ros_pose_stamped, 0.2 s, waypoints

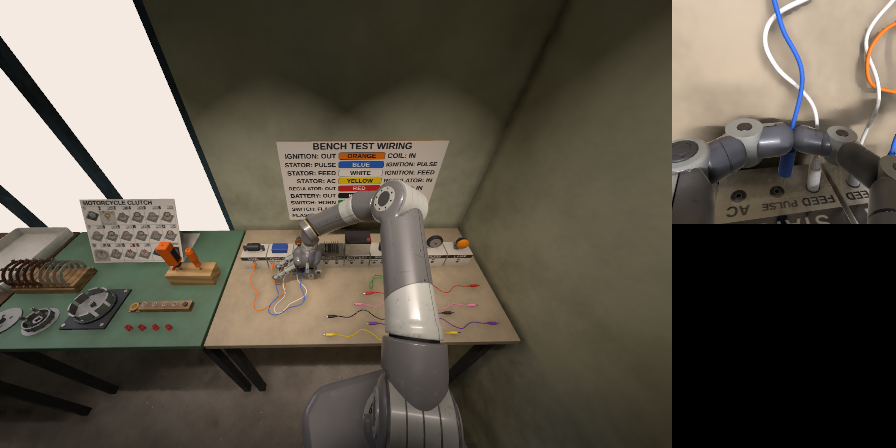R 645 134 40, -1 19 -98, 21 96 19, 0, tips 0 -5 157, 30 119 162, 0 16 159, -30 116 164. Base. Camera 21 138 907, 71 -17 -68, -23 -97 0
pose: {position: {x: 0.6453, y: 0.1337, z: 0.0395}, orientation: {x: -0.106, y: -0.990, z: -0.096, w: 0.017}}
gripper: {position: 0.0000}
thumb: {thumb_x: 0.0000, thumb_y: -0.0048, thumb_z: 0.1573}
index: {index_x: 0.0303, index_y: 0.1187, index_z: 0.1623}
middle: {middle_x: 0.0000, middle_y: 0.0155, middle_z: 0.1591}
ring: {ring_x: -0.0303, ring_y: 0.1164, ring_z: 0.1637}
base: {forward: 0.0000, left: 0.0000, turn_left: 0.000}

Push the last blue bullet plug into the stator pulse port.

pose: {position: {x: 0.6447, y: 0.1304, z: 0.0355}, orientation: {x: -0.078, y: -0.990, z: -0.120, w: 0.008}}
thumb: {thumb_x: 0.0000, thumb_y: -0.0027, thumb_z: 0.1567}
index: {index_x: 0.0303, index_y: 0.1203, index_z: 0.1613}
middle: {middle_x: 0.0000, middle_y: 0.0134, middle_z: 0.1583}
base: {forward: 0.0001, left: 0.0000, turn_left: 0.000}
